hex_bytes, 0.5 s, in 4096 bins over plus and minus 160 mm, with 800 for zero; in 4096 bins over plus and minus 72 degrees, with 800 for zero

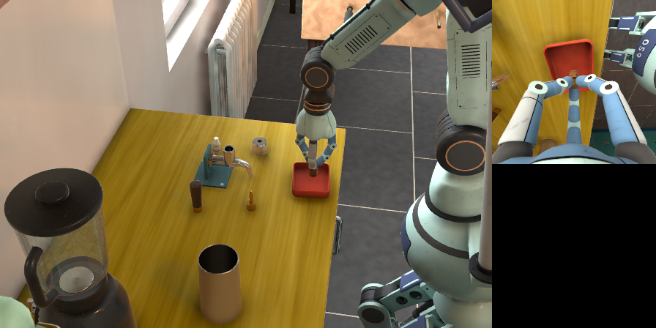R 148 934 1168, 1 100 0, 73 -1 -68, 5, tips 0 -10 146, 10 6 146, -9 5 145. Base. Camera 1906, -1 63 78, 100 1 0

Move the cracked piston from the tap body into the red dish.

8007FE91C800800800E46800800800800800800800800800800800800
